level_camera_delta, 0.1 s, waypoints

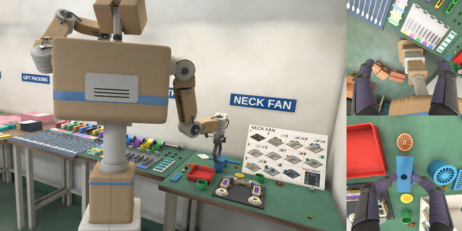R 286 477 1304, 0 100 1, 51 -1 86, 27, tips 0 -22 145, 0 21 146. L -396 99 1362, 0 100 0, 99 0 12, 126, tips 0 75 146, 0 -74 147. Base. Camera 558, 1 18 98, 100 -7 0

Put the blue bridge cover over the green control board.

R560500410499499500485t500512496i500482494 L500501500500500500500 B500500500
